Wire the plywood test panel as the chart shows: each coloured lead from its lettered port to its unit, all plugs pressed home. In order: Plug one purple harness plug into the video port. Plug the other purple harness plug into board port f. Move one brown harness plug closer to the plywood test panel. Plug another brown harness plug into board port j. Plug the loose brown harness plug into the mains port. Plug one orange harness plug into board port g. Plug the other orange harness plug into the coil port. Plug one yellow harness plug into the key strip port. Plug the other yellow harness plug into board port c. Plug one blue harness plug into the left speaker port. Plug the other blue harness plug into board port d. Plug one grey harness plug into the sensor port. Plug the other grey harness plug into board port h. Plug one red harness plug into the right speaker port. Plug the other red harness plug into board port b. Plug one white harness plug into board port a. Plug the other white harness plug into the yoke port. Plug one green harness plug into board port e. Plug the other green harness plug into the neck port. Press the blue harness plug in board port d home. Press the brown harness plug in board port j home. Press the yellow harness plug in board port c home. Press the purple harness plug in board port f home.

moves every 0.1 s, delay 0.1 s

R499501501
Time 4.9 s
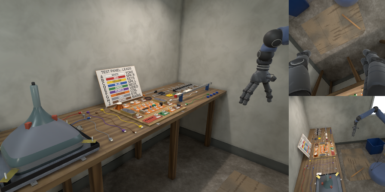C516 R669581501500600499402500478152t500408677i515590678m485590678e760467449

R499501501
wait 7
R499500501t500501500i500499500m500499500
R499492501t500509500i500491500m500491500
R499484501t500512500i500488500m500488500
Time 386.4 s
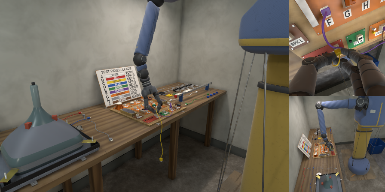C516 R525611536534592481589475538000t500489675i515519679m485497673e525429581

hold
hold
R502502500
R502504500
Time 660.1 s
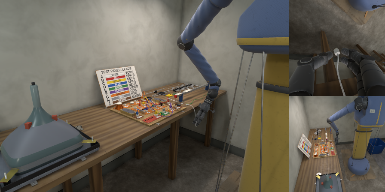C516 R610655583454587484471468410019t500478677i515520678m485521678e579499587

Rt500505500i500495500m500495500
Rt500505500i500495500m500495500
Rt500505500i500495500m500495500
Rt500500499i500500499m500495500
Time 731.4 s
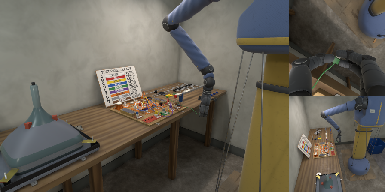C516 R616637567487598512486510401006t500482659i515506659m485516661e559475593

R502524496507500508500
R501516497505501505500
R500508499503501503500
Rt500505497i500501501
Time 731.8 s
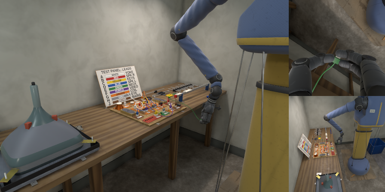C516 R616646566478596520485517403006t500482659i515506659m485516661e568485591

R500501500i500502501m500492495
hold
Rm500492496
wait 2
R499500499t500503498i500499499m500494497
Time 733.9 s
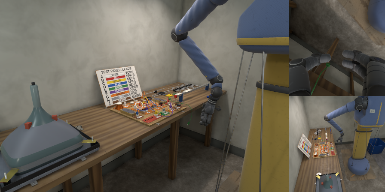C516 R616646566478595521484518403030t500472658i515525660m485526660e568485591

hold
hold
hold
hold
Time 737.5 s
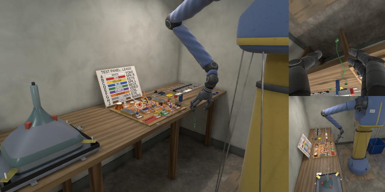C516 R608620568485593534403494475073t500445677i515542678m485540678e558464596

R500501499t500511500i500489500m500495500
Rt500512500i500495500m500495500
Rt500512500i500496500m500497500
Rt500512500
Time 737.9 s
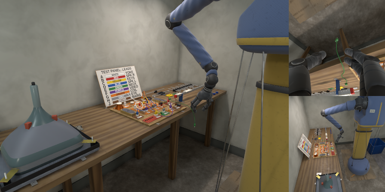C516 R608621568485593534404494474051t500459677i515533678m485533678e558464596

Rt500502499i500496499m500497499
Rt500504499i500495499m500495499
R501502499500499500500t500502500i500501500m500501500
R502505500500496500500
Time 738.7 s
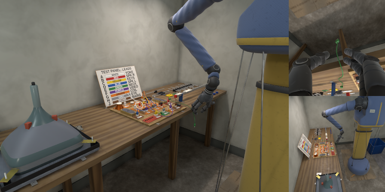C516 R610628569479592532410495456043t500466677i515532678m485532678e565471597

R507533505504475500500e524532495
R504533505504478500500
R499529504503483500500
R497523503503488500500
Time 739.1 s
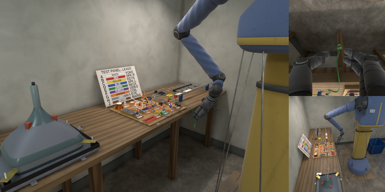C516 R611641572470591528429498430043t500466677i515532678m485532678e574484594

R493516502502493500500
R494510501
R495505500
hold
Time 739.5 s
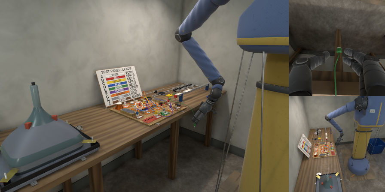C516 R609646573468590528433499426043t500466677i515532678m485532678e575486593

hold
hold
R498503500499500500500t500505500i500495500m500495500
R494506501498500499500
R491510503498500499500t500505500i500495500m500495500
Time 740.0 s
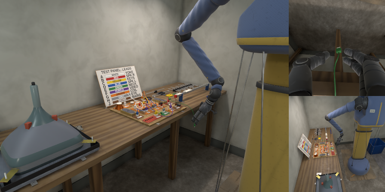C516 R608646573468591528433499426041t500467677i515531678m485531678e575486593

R490512503498500499500t500503500i500498500m500498500
R493511502t500507498i500495499m500496499
R495508501t500501500i500499500m500499500
hold
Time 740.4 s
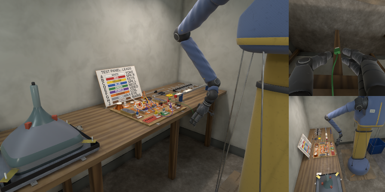C516 R605651574469592525433497426028t500475676i515525678m485526678e573486593

hold
Ri500501500
Rt500504500i500496500m500496500
Rt500505500
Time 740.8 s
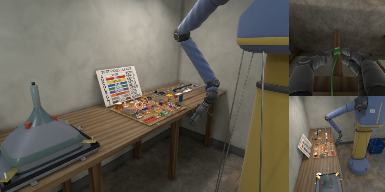C516 R604652574469592525433497426028t500474677i515525678m485525678e573486593

Rt500505500i500495500m500495500
Rt500505500i500495500m500495500
Rt500505500i500495500m500496500
Rt500505500i500495500m500495500
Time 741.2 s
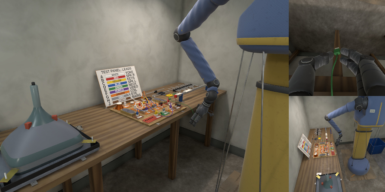C516 R604652574469592525433497426016t500480677i515519678m485519678e573486593

Rt500505500i500495500m500495500
Rt500499500i500500499m500495500
Ri500500499m500495500
Rm500495500
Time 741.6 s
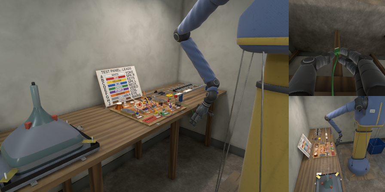C516 R604652574469592525433497426012t500481677i515518678m485514678e573486593

Rm500495500
Rt500501500m500495500
Rt500503499i500499500m500499500
Rt500507497i500495498m500497498
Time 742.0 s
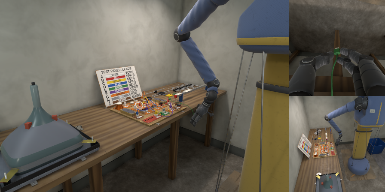C516 R604652574469592525433497426010t500481677i515518678m485509678e573486593

Rt500511496i500492498m500495497
Rt500511496i500490497m500494497
Rt500509497
Ri500487496m500497499
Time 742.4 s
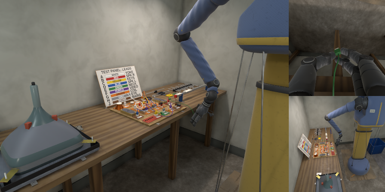C516 R604652574469592525433497426002t500486675i515519679m485503675e573486593

Ri500487495
Ri500486495
Rm500499500
Rt500508497i500486495m500498500
R501496498t500509497i500485495
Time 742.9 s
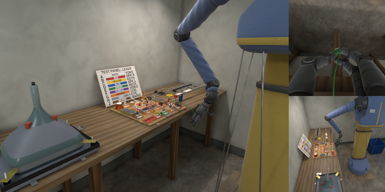C516 R604652574469592525433497426002t500486675i515519678m485502675e573486593

R502490497i500485494m500498499
R503480496500498499500m500498499
R504470495501496498500
R503458496501492496500
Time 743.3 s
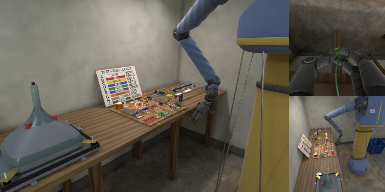C516 R606644573470592524435499424001t500486676i515519678m485501675e570481594

R502449498501488494500
R496444501500484493500
R491444504499482492500
R484445507497482491500
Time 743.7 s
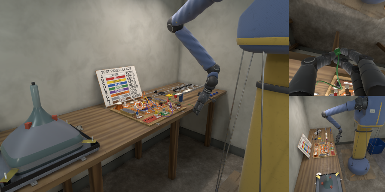C516 R605624573474594520449504414001t500486676i515519678m485501675e561469596

R479447510495483491500
R476449513494484492500i500484494
R474450513492485492500
R473449514491485492500
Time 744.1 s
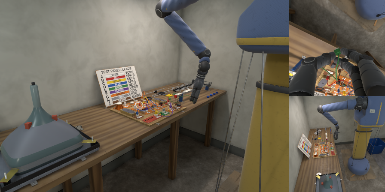C516 R596600578483598506474502404001t500486676i515519678m485501674e534438589

R472448515491485492500
R472448515491484493500
R472448515490484493500
R472448516490484495500
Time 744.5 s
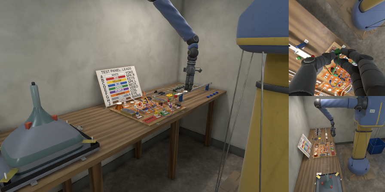C516 R584578584494599491495491401001t500486676i515518678m485500674e515416575

R472448518491484496500
R473449519493485498500
R472450521494485500500
R473450522495485502500
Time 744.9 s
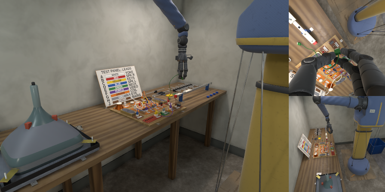C516 R573557591501598481516481403001t500486676i515518678m485500674e504401561

R474450523496485503500
R475450523497486504500
R474450523497486504500
R474449524496485504500
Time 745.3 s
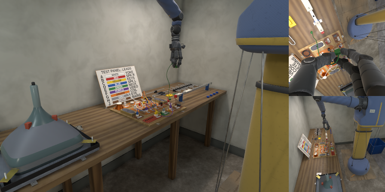C516 R561536600501597477536478409001t500486676i515518678m485500674e499393552

R474449524496485504500
R475450523496486504500
R474451523497486505500e501491497
R477455521497487505500e507484502
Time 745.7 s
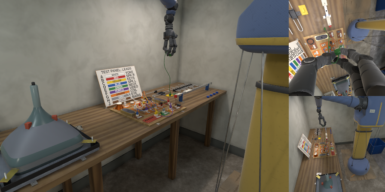C516 R550515610501596473555477420001t500486676i515518678m485500674e498386548

R481461518497489504500t500509497i500483493e513477506
R486470513497492503500e515476508
R492480509498495502500e514479508
R496490505499497502500e511485507
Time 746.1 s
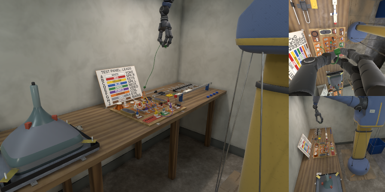C516 R543502616501595470566476428001t500485676i515518678m485500674e502376548

R499496502e507494506
hold
R501500500
hold
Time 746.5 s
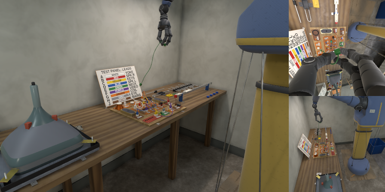C516 R543501616501595470567477429001t500485676i515518678m485500674e504374549

hold
hold
R503500499
hold
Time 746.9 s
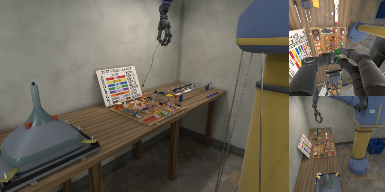C516 R543501616501595470567477429001t500485676i515518678m485500674e504374549

hold
hold
hold
hold
